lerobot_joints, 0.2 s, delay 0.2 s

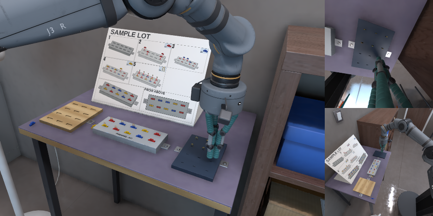R joints 31 1 66 57 -18 66 -110, 616 -337 41, 1 0 -100, 87 -49 1, 2. Torso joints 773. Base. Camera 84 -426 441, 81 36 -46, 43 -90 4
{"j1.pos": 30.8, "j2.pos": 0.5, "j3.pos": 66.1, "j4.pos": 56.9, "j5.pos": -18.1, "j6.pos": 66.4, "j7.pos": -109.9, "grip.pos": 2, "t1.pos": 772.7, "forward.pos": 0.0, "left.pos": 0.0, "turn_left.pos": 0.0}

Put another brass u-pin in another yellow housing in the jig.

{"j1.pos": 28.0, "j2.pos": -0.2, "j3.pos": 58.7, "j4.pos": 67.9, "j5.pos": -16.8, "j6.pos": 62.1, "j7.pos": -104.9, "grip.pos": 0, "t1.pos": 772.6, "forward.pos": 0.0, "left.pos": 0.0, "turn_left.pos": 0.0}
